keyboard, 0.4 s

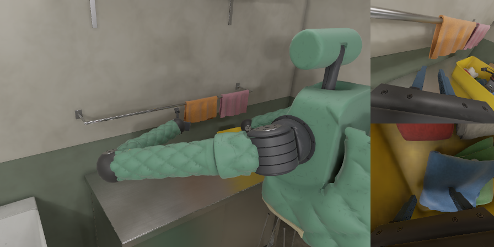R 416 895 1549, 5 99 -9, 88 -1 48, 80. L 3 653 1487, 15 35 93, 99 0 -16, 30. Base. Camera 948, 1 40 92, 100 -3 0

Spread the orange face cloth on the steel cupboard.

R> r7
